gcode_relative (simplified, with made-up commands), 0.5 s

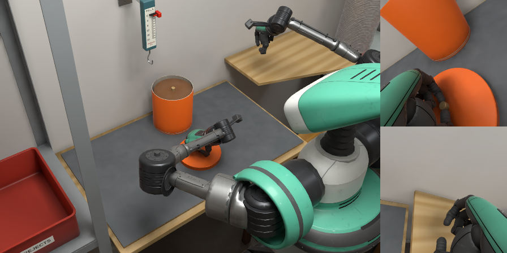R 599 -345 263, 4 -3 -100, 88 -48 5, 11, tips 17 29 106, 18 66 108, 6 43 74, -10 40 66, -22 39 60. L 490 25 21, 5 1 -100, -98 -20 -5, 4, tips 17 -31 106, 18 -57 108, 6 -43 74, -10 -40 66, -22 -39 59. Base. Camera -295 696 1111, 57 -46 -68, -61 -79 3

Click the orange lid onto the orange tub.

T1 G91 G1 X0.0 Y0.0 Z0.0 A0.0 B0.0 C0.0 S10.8
T2 G91 G1 X-0.1 Y0.0 Z12.3 A0.0 B0.0 C0.0 S0.0
T2 M100 (thumb) 1.6 -14.6 -6.6
T2 M100 (index) 2.3 10.1 -6.5
T2 M100 (middle) 0.1 0.1 -4.7
T2 M100 (ring) 0.1 0.1 -5.0
T2 M100 (little) 0.6 -1.0 -2.8
